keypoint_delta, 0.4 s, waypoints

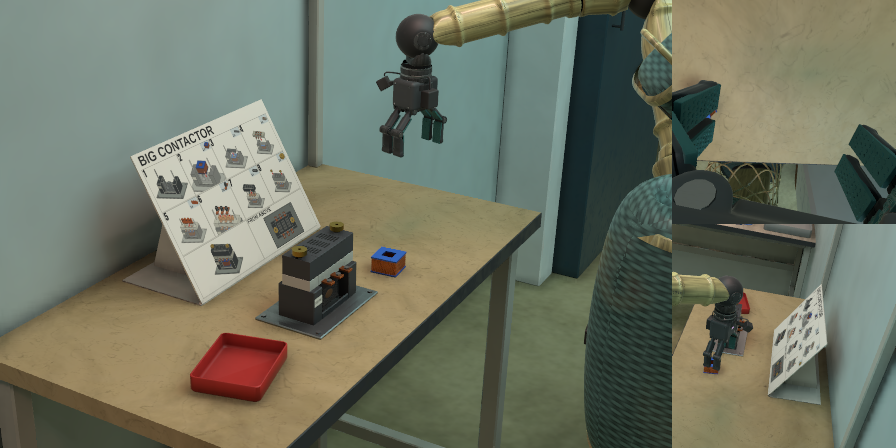R 169 736 2081, 0 100 0, 71 0 71, 110. Camera 937, 1 40 92, 100 -1 0

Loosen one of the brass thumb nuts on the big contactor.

R451478414529500573472500429
